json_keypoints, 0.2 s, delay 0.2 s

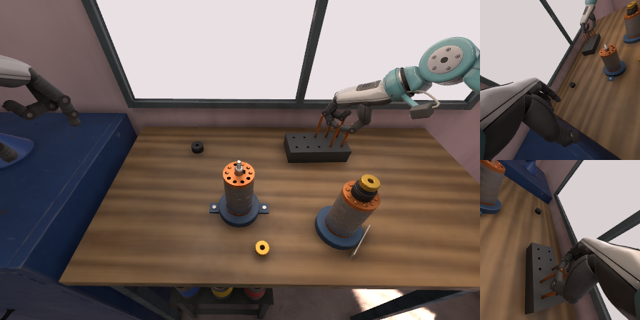R 610 -232 945, 6 7 -100, 58 81 9, 0, tips 18 36 106, 19 53 108, 7 44 71. L 419 288 1078, 0 0 -100, -87 50 0, 48, tips 15 -3 124, 15 -90 125, 6 -44 74. Base. Head 1 46. Camera 189 1 1267, 69 1 -72, 2 -100 0
{"right": {"points": [603.0, -240.7, 1064.7, 604.5, -240.4, 944.3, 616.1, -224.2, 946.1], "thumb": [17.8, 36.2, 105.9], "index": [19.0, 52.6, 107.5], "middle": [6.7, 43.7, 71.1]}, "left": {"points": [418.8, 288.6, 1197.7, 389.5, 305.6, 1077.6, 448.8, 271.3, 1077.7], "thumb": [15.0, -3.3, 124.4], "index": [15.0, -89.9, 125.5], "middle": [6.0, -43.7, 74.0]}, "base": [0.0, 0.0, 0.000], "head": [0.017, 0.804]}

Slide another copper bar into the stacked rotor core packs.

{"right": {"points": [601.6, -239.3, 1097.9, 603.1, -239.0, 977.5, 614.7, -222.8, 979.3], "thumb": [18.8, 42.0, 103.1], "index": [20.2, 47.0, 104.7], "middle": [6.8, 43.7, 67.2]}, "left": {"points": [418.8, 288.9, 1197.4, 389.4, 305.9, 1077.3, 448.9, 271.5, 1077.5], "thumb": [15.1, -2.6, 124.3], "index": [15.1, -90.1, 125.5], "middle": [5.7, -43.9, 73.3]}, "base": [-0.2, 0.0, 0.000]}
